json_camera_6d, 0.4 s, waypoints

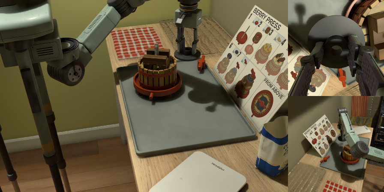R 164 -181 1259, 5 83 55, -86 -24 44, 39. Base. Camera 772, -4 -83 -56
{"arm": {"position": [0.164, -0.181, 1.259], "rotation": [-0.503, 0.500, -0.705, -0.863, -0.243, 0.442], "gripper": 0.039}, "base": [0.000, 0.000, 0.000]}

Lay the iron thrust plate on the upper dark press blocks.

{"arm": {"position": [0.073, -0.250, 1.290], "rotation": [-0.503, 0.496, -0.708, -0.863, -0.252, 0.438], "gripper": 0.028}, "base": [0.000, 0.000, 0.000]}
